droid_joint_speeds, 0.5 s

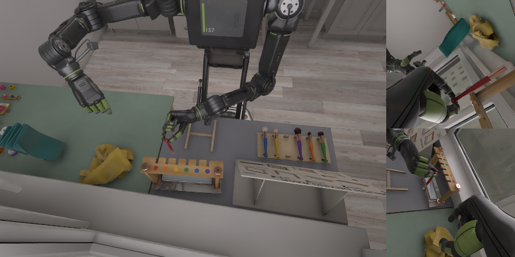R joints 71 74 -57 93 107 -74 -35, 473 -371 293, 0 0 -100, 62 78 1, 22, tips 15 21 124, 15 72 125, 7 44 74, -10 40 66, -21 39 60. L joints 18 -1 -40 96 35 -22 -112, 524 -142 212, 97 -25 0, 25 97 -1, 3, tips 15 -34 124, 16 -59 125, 6 -45 63, -10 -43 56, -22 -41 51. Torso joints 430. Base. Camera 819 71 871, -46 -17 -87, -20 98 -8

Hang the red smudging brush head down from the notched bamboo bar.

[0.00, 0.01, 0.00, 0.01, 0.00, 0.00, 0.00, 0.77, 0.000, 0.000, 0.000, 0.000, 0.000, 0.000, 0.000, 0.000, 0.000, 0.000, 0.000, 0.000, 0.000, 0.000, 0.000, 0.35, 0.02, -0.19, -0.36, 0.07, 0.20, 0.19, 1.00, 0.000, 0.000, 0.000, 0.000, 0.000, 0.000, 0.000, 0.000, 0.000, 0.000, 0.000, 0.000, 0.000, 0.000, 0.000, 0.001, 0.000, 0.000, 0.000]
